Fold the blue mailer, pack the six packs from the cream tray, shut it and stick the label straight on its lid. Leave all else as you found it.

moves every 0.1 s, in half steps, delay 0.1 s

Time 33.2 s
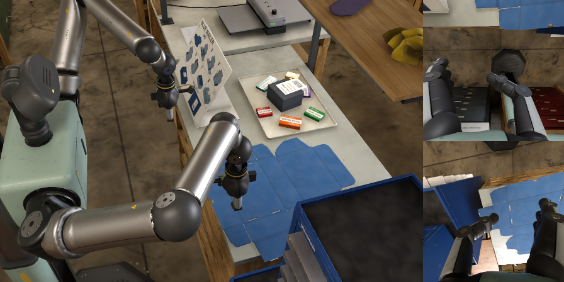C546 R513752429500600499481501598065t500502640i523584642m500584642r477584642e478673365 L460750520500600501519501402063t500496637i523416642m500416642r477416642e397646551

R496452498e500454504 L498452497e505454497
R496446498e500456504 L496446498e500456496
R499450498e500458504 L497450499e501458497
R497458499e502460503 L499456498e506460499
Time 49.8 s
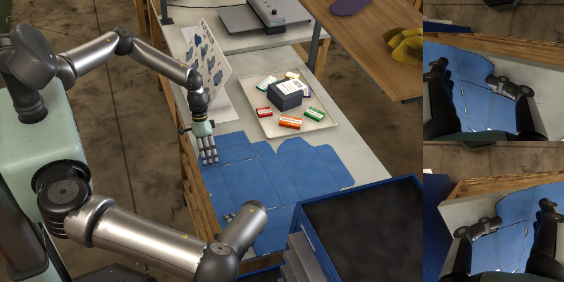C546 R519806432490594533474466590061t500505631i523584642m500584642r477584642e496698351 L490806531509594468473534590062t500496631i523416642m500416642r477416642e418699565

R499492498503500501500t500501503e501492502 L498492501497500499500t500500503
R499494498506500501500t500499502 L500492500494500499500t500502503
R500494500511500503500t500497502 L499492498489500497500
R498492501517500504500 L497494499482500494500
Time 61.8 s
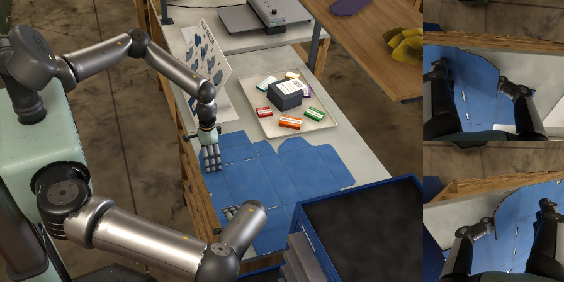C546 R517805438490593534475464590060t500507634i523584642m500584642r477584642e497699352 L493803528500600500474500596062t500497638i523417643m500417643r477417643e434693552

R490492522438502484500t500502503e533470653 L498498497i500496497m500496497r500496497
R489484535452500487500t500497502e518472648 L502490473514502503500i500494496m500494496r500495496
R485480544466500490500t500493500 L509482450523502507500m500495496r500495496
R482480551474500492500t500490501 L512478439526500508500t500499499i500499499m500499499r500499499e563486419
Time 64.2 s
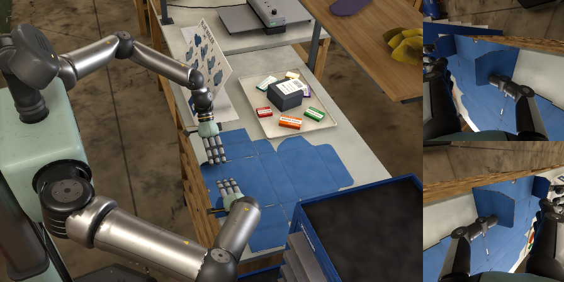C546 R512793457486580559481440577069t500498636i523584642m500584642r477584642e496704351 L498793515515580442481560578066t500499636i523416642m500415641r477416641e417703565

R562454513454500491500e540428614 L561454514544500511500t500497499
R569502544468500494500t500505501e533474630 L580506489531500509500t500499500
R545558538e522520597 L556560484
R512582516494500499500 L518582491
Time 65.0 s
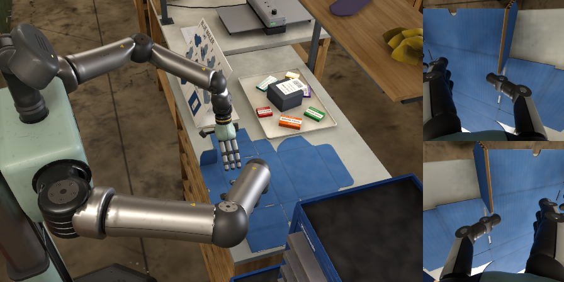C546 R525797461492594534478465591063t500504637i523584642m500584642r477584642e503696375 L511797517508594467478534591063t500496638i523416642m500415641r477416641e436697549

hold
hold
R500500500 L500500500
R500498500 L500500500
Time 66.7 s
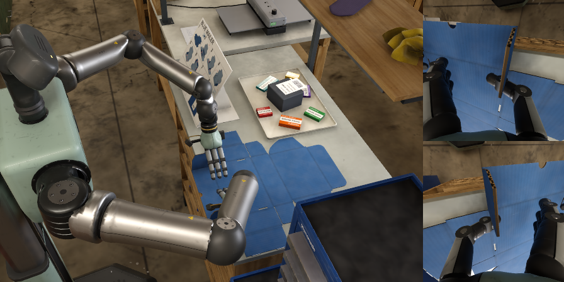C546 R512800453492594533476466591063t500504637i523584642m500584642r477584642e501698366 L497799509509594468475534591063t500496637i523416642m500415641r477416641e429698557

R460498469500498500500 L455498469500498500500
R461498470498496501500e494496478 L455498469500496500500
R466500472498496501500e494494478 L455498469500496500500
R476500477500490500500e495498484 L458500470500492500500t500500501
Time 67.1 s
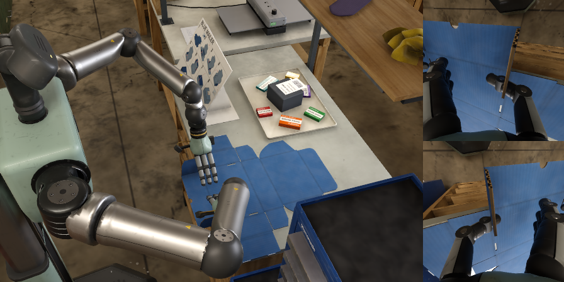C546 R504800447491594533474466590063t500504637i523584642m500584642r477584642e499697358 L488799502510594468473534590063t500496637i523416642m500415641r477416641e424698560

R488498484500484500500e499496498 L460500473500484500500
R496496490500482500500 L465496477500480500500
R499500491500482500500 L467500480498482501500t500498499
R500500493500484500500 L468500482498484501500t500498498
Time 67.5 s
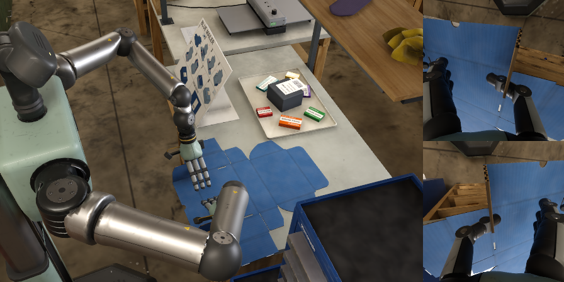C546 R502800443487594531464466587063t500504637i523584642m500584642r477584642e498696356 L480800496513594469463534587063t500496637i523416642m500415641r477416641e421699563

R501498494500484500500 L471498483500486500500t500497497
R500498496500488500500 L480498486500490500500t500498496
Lt500499498
Lt500502501
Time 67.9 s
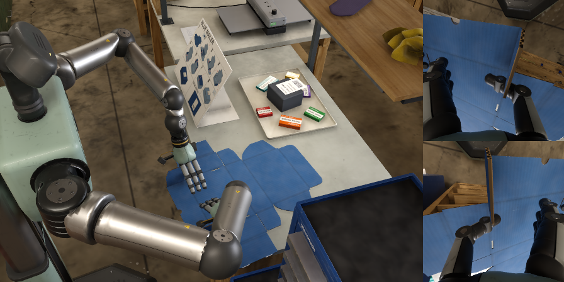C546 R502800442484594530456466583063t500504637i523584642m500584642r477584642e499695357 L476800493516594470455534583061t500494634i523416642m500415641r477416641e418701564

L497498499t500503503
hold
hold
R496498500 Lt500499500
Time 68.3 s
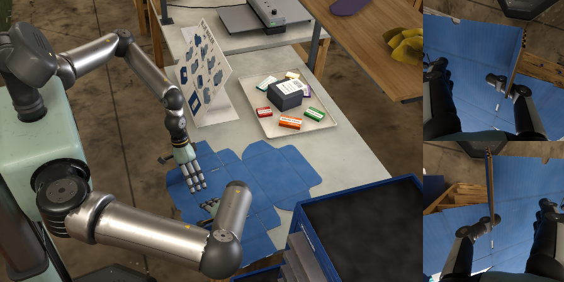C546 R503800442484594530456466583063t500504637i523584642m500584642r477584642e499695357 L475800493516594470455534583063t500496636i523416642m500415641r477416641e418701565

R494496499 L496498498t500497497
Lt500496495
R497498499 L497498499t500499499
Lt500502502
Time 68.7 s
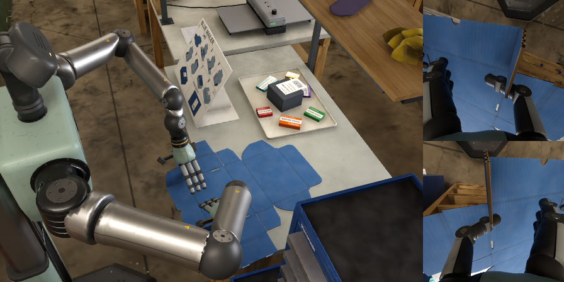C546 R502800442484594530456466583063t500504637i523584642m500584642r477584642e499695357 L475799493516594470455534583060t500493633i523416642m500415641r477416641e418701565

Lt500503504
R507492503 L504492507
R540468511 L533468527
R575448515499502498500 L560448552502502499500
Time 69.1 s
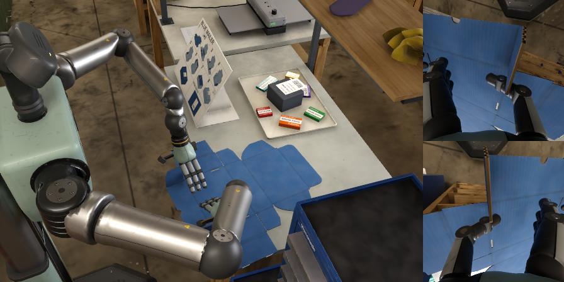C546 R504799442484594530456466583063t500504637i523584642m500584642r477584642e499695357 L476798494515594470455534583063t500496637i523416642m500415641r477416641e418701565

R596460504496504498500 L568460580503502501500
R602482491494504499500 L563482599504504502500
R605492484494504499500e512488547 L558494610507504503500e514480489
R606494482495504496500e512488554 L558494610507504503500e525480483
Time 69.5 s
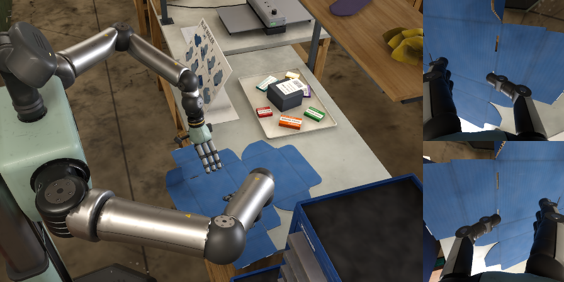C546 R525792443485595528458468585063t500504637i523584642m500584642r477584642e500691363 L491791513514595471457532584063t500496637i523416642m500415641r477416641e419695565

R608494481495504496500 L558494610506504501500e530484477
R594494482495504496500 L551494598506504501500
R555496490 L528498558
L507498519
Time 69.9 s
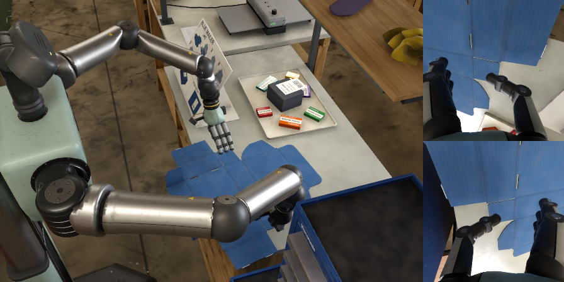C546 R547791439488596525459472587063t500504637i523584642m500584642r477584642e503689374 L502790535511596474459528587063t500496637i523416642m500415641r477416641e424691561

hold
hold
L498498497502500499500
hold
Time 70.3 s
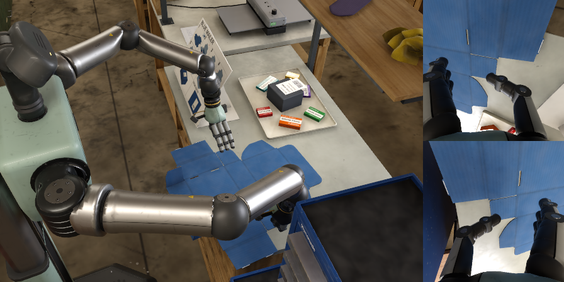C546 R547791439488596525459472587063t500504637i523584642m500584642r477584642e503689376 L502790536511596475459528587063t500496637i523416642m500415641r477416641e425691560

R500500500
R499500498
hold
hold
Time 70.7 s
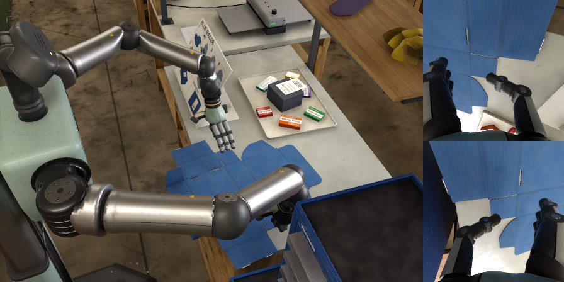C546 R548791439488596525459472587063t500504637i523584642m500584642r477584642e503689376 L503791536511596475459527587063t500496637i523416642m500415641r477416641e425691560

R497498499
hold
R503514501501500502500 L500514504497500499500
R512536500507500503500 L505536511493500497500
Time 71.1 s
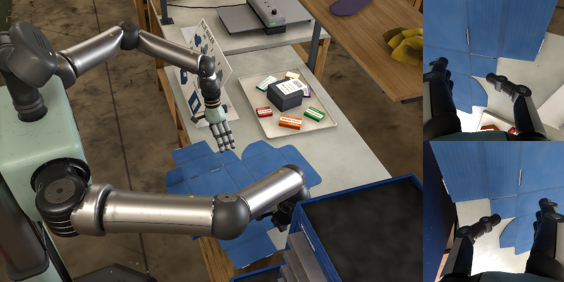C546 R548791439488596525459472587063t500504637i523584642m500584642r477584642e503689376 L503791536512596475459527587063t500496637i523416642m500415641r477416641e425691560

R514548501509500504500 L508550516492500495500
R516550499508500502500 L509550515492500495500
R511540498506500501500 L505540509493500497500
R502528499 L499526503
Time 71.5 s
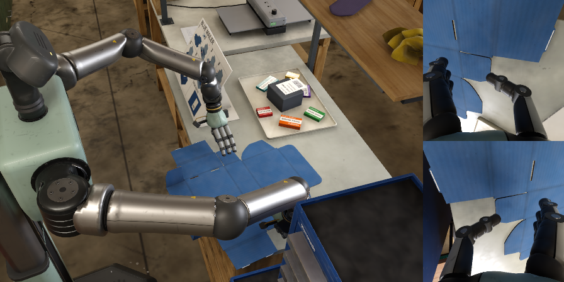C546 R551802440486594530460466585063t500504637i523584642m500584642r477584642e503697380 L505801539514594470460533585063t500496637i523416642m500415641r477416641e426698559

R496518500 L497518499
R496514500 L496516498
R495510503 L499510494
R492508510 L503506489
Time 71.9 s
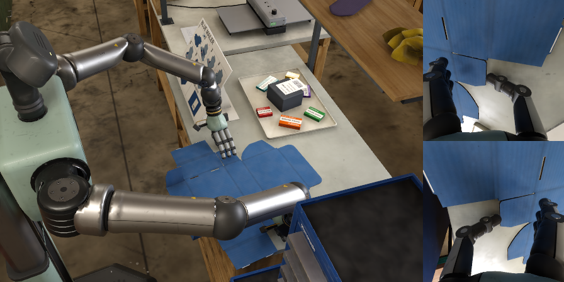C546 R552806440486594531460466585062t500505636i523584642m500584642r477584642e502701383 L505805539514594469460534585062t500495637i523416642m500415641r477416641e427701558

R490506513t500497502 L505504485t500502501
R488504515t500495503 L507502484t500503501
R488504515 L506502482
Rt500497501 Lt500500499
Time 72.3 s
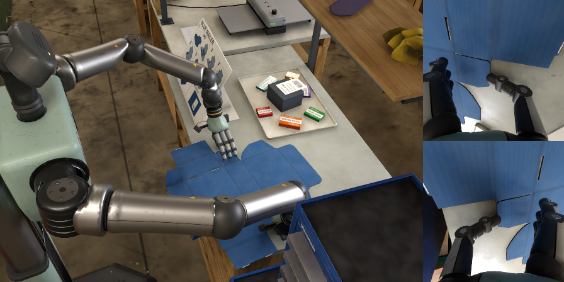C546 R551805441486594531460466585064t500503636i523584642m500584642r477584642e502701383 L506805537514594469460534585064t500497636i523416642m500415641r477416641e428702557

Rt500501499 Lt500496497
Rt500504498 Lt500493496
Rt500507497 Lt500490495
R491504508t500509498 L503500489t500489496
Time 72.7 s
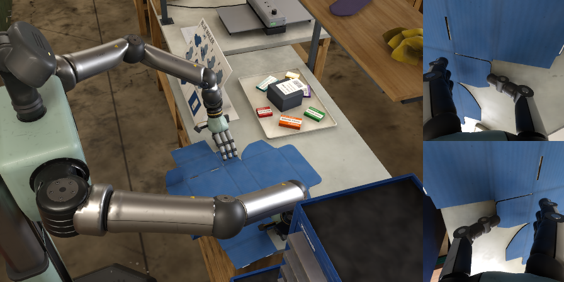C546 R551806441486594531461466585064t500503635i523584642m500584642r477584642e502701384 L506805537514594470459534585064t500497635i523416642m500415641r477416641e428702556

R490500511t500510498 L503496489t500489497
R490496511t500510499 L503494486t500489498
R490496511t500510498 L503492486
R490496511504498502500t500509496 L503492486496500498500t500491495
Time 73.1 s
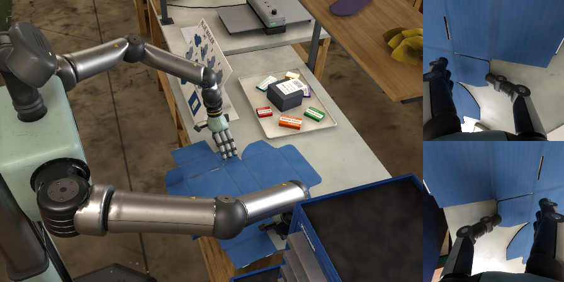C546 R551805441486594531461466586061t500505638i523584642m500584642r477584642e502701383 L506805538514594470459533585061t500494638i523416642m500415641r477416641e428702557

R490496511507498503500t500508494 L503492486492500495500t500492493
R490496511513498506500t500503496 L502492487487502494500t500497495
R490492511520498509500t500499498 L502490487483502492500t500501497
R490490511522500510500t500496499 L502490487479500489500t500503498
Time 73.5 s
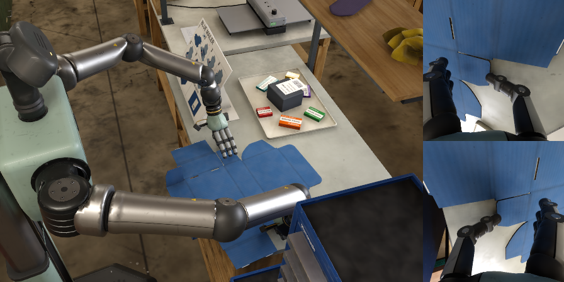C546 R551805441483592536461460583063t500504639i523584642m500584642r477584642e502701382 L506804537517592464460539583063t500496638i523416642m500415641r477416641e426702558

R492488510522500510500t500496498 L500488488477500489500t500501497
R493488507520500509500t500499497 L501488490479502489500t500497495
R493486507516500507500t500506495 L502488492483500492500t500491493
R493486507512498504500t500513492 L501486490490500495500t500487493
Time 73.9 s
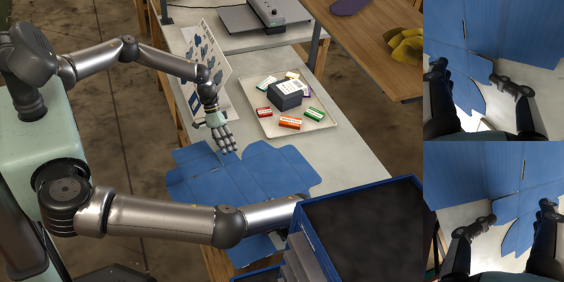C546 R550803442478584549465446577070t500496639i523584642m500584642r477584642e502704379 L506802536523584452464554576067t500500637i523416642m500415641r477416641e421705561

R490484511504498502500t500516492 L502484487t500487495
R490482513494500499500t500514494 L504480483504502502500t500490499
R487482517490500495500t500512496 L505480481510502505500t500493502
R486484520486498492500t500510499 L506484480517502508500t500499506
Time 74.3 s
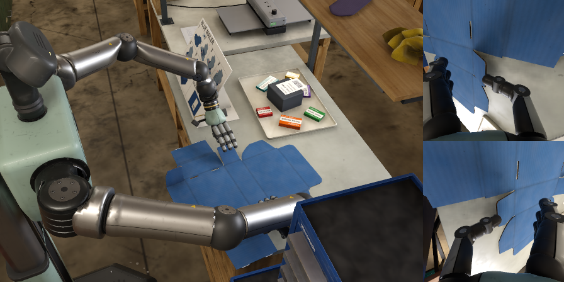C546 R550799442478585548465447577061t500506634i523584642m500584642r477584642e502703378 L506798536523584452464554576056t500489632i523416642m500415641r477416641e420704563

R486486520481498493500t500506502 L506488480520500509500t500507509e534470479
R486492520484498493500t500498507 L505494481516500507500t500515510e529478482
Rt500487511 L504502483t500514507
Rt500481511 Lt500510501
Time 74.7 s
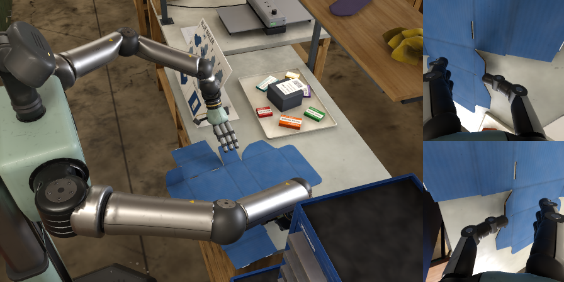C546 R550795443483590539462457582052t500515632i523584642m500584642r477584642e503697378 L507795535519590462461543582060t500493636i523416642m500415641r477416641e424698561

Rt500487506 L503506486501502502500t500510501
R489510516498498501500t500490501 Lt500508500
Rt500490501 Lt500500497
Rt500496499 Lt500488493
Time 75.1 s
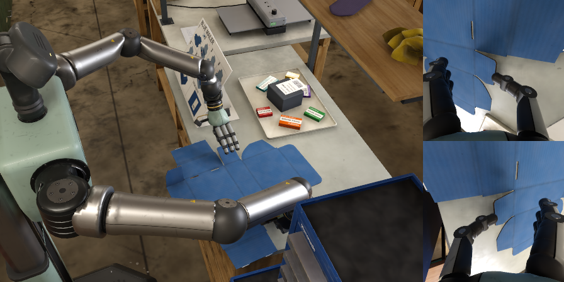C546 R550797444482591538462458582070t500497640i523584642m500584642r477584642e503698379 L507796534518591462461542582074t500507640i523416642m500415641r477416641e425698560

Rt500505496 Lt500484492
Rt500517491 Lt500487496
Lt500491500
Rt500515494 Lt500493502
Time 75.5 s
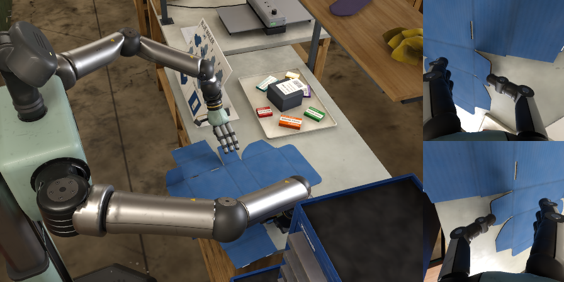C546 R550797444483591538462458582069t500498638i523584642m500584642r477584642e503698379 L507796535518591462461542582063t500496634i523416642m500415641r477416641e424698560

Rt500512496 Lt500493502
R491504508t500509500 Lt500495503
Rt500508500 L502506485t500499504
Rt500502504 Lt500503503
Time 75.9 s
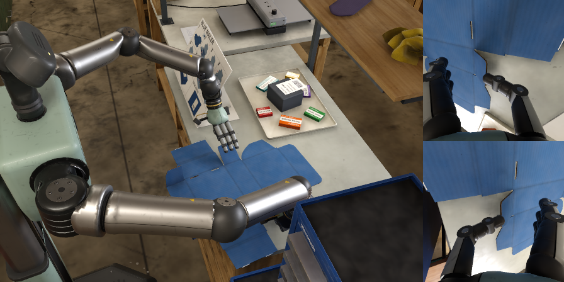C546 R550796444483591538462458582056t500511632i523584642m500584642r477584642e503697379 L507795536518591462461542582057t500490636i523416642m500415641r477416641e424697561

Rt500492510 Lt500507501
Rt500482512 Lt500510501
Rt500484510 Lt500510501
Rt500489502 Lt500510500
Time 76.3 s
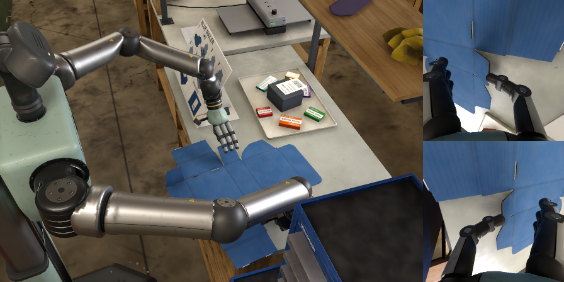C546 R550796443483590539462457582060t500507637i523584642m500584642r477584642e503697379 L507795535518591462461542582065t500498637i523416642m500415641r477416641e424698560

Rt500490501 Lt500503498
Rt500493500 Lt500492494
Rt500500497 Lt500485493
Rt500512493 Lt500488498
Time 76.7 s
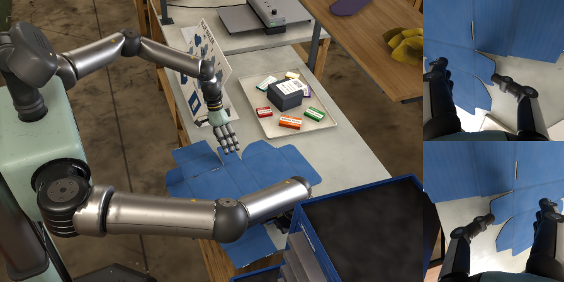C546 R550797444482591538462458582075t500492641i523584642m500584642r477584642e503698379 L507796534518591462461542582070t500503636i523416642m500415641r477416641e425698560

Rt500518490 Lt500493503
Rt500516493 Lt500494503
Rt500513496 Lt500494503
Rt500510500 Lt500495503
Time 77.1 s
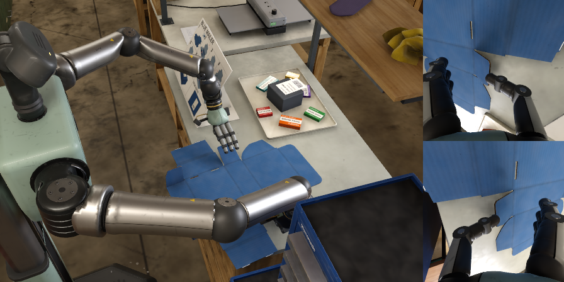C546 R550796444483591538462458582063t500503635i523584642m500584642r477584642e503697379 L507795535518591463461542582062t500495637i523416642m500415641r477416641e424698560

Rt500509500 Lt500496501
Rt500507501 Lt500498499
R488504515497498499500t500499506 L506502480503502501500t500501498
R487500517492498498500t500489510 L507498477507502503500t500508500
